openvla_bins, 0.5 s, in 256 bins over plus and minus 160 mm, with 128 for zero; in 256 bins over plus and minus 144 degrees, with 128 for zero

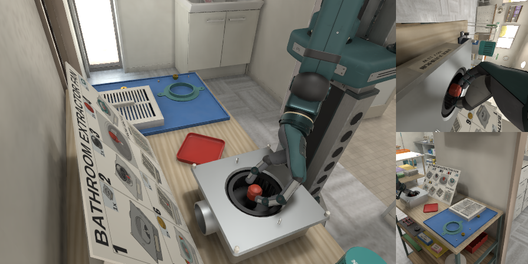R 121 115 516, -76 60 24, 33 68 -66, 33, tips 15 22 124, 22 70 125, 4 71 125. Base. Camera 496, 5 -77 -64

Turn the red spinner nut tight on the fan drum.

127 128 129 128 134 126 60 128 133 128 128 123 129 127 124 128 128 128 128
